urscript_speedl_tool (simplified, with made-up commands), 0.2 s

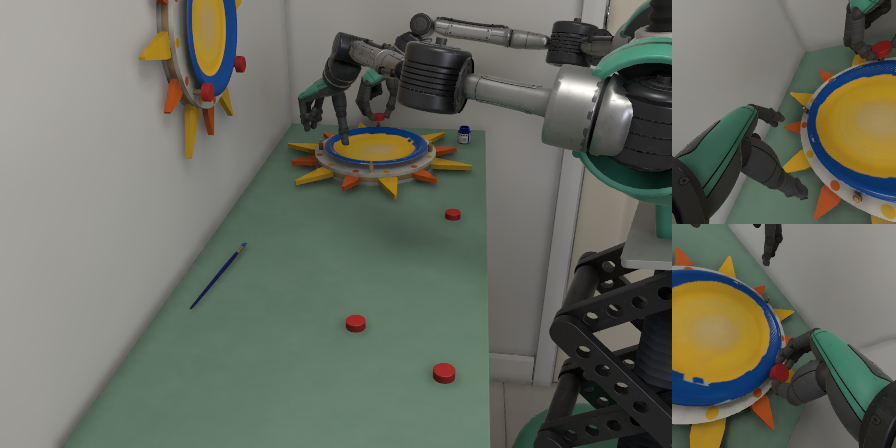R 88 531 1588, 0 100 0, -99 0 -15, 21, tips 15 29 124, 24 65 125, 6 65 125, -10 43 56, -22 42 50. L -31 500 1384, 0 100 2, 62 2 -78, 96, tips 15 12 123, 24 -106 124, 6 -106 125, -9 -40 66, -21 -39 60. Base. Camera 603, -1 46 89, 100 3 0

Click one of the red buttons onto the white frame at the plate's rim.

right: speedl(in_tool([-0.005, -0.002, 0.014, 0.00, 0.00, 0.00]), a=5)
right: rq_move(237)
right: set_thumb([0.000, 0.000, 0.000])
right: set_index([0.000, 0.000, 0.000])
right: set_middle([0.000, 0.000, 0.000])
right: set_ring([0.000, 0.000, 0.000])
right: set_little([0.000, 0.000, 0.000])
left: speedl(in_tool([0.000, 0.000, 0.000, 0.00, 0.00, 0.00]), a=5)
left: rq_move(0)
left: set_thumb([0.000, 0.000, 0.000])
left: set_index([0.000, 0.000, 0.000])
left: set_middle([0.000, 0.000, 0.000])
left: set_ring([0.000, 0.000, 0.000])
left: set_little([0.000, 0.000, 0.000])
set_base([0.000, 0.000, 0.00])
